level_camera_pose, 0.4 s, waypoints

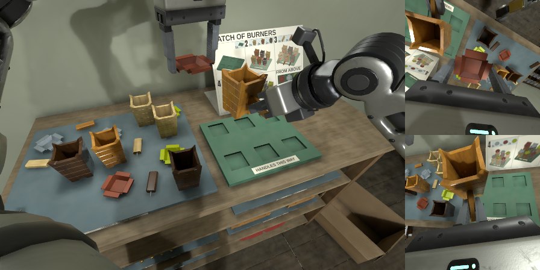R 124 248 338, -37 71 60, 86 2 50, 13. L -21 158 368, -2 100 -2, -86 -2 -51, 77. Base. Head 26 45. Camera 1338, 0 71 71, 100 0 0
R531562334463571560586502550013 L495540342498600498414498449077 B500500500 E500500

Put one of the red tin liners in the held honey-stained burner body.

R531562334463571560586502550000 L520539347498600498414498450073
